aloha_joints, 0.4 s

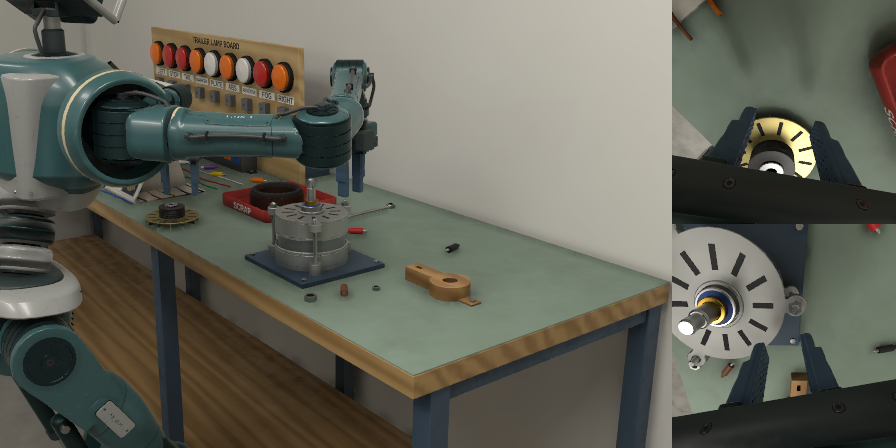R joints 88 46 -79 95 89 -100 124, 489 -230 997, 1 -1 -100, 96 26 1, 33. L joints 86 67 -94 121 84 -84 -80, 380 271 904, 1 -1 -100, 71 -71 1, 56. Torso joints 381. Base. Camera -467 -1500 1412, 56 77 -29, 81 -59 0
[1.499, 1.163, -1.640, 2.119, 1.469, -1.460, -1.394, 0.51, 1.543, 0.805, -1.378, 1.665, 1.557, -1.743, 2.161, 0.30, 0.381, 0.000, 0.000, 0.000]

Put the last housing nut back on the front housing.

[1.497, 1.163, -1.641, 2.119, 1.467, -1.458, -1.393, 0.51, 1.539, 0.949, -1.379, 1.729, 1.573, -1.737, 1.291, 0.30, 0.382, 0.000, 0.000, 0.000]
